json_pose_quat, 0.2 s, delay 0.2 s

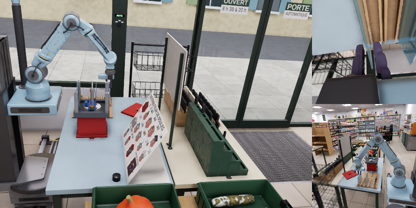R 523 1 930, 2 0 -100, -100 3 -2, 16. Base. Camera 423 -1762 1625, 22 88 -42, 98 -20 9
{"arm": {"position": [0.523, 0.001, 0.930], "rotation": [0.004, -0.697, 0.717, -0.007], "gripper": 0.016}, "base": [0.000, 0.000, 0.000]}

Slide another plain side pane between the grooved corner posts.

{"arm": {"position": [0.521, 0.001, 0.908], "rotation": [0.006, -0.697, 0.717, -0.008]}}
